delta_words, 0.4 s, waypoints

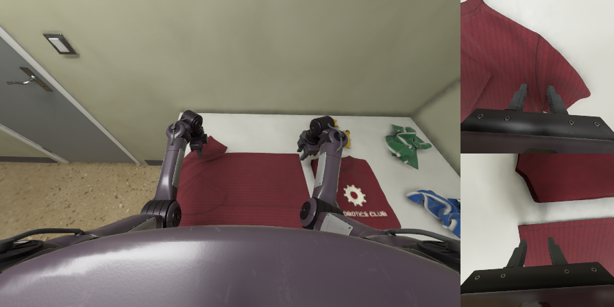R 355 654 410, 0 100 0, -1 0 -100, 40. L -149 643 426, 0 100 0, 1 0 100, 39. Base. Head 0 57. Camera 1525, 0 84 54, 100 0 0

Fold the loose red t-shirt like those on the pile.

R up 1 tipaway 0 L up 1 B500500500
